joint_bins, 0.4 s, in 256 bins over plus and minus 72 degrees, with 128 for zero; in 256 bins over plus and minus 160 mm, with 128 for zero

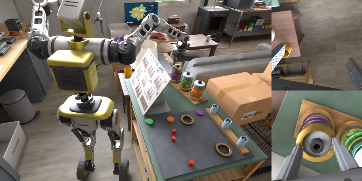R joints 107 17 129 62 51 63 -38, 449 -554 935, 0 0 -100, -45 -90 0, 54. L joints 121 21 -104 78 -62 93 -125, 478 86 1156, 0 0 -100, 0 100 0, 110. Torso joints 443. Base. Camera -659 -343 1530, 78 8 -62, 11 -99 1

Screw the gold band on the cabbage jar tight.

129 129 129 128 126 127 45 126 128 128 128 128 128 128 128 255 128 128 128 128
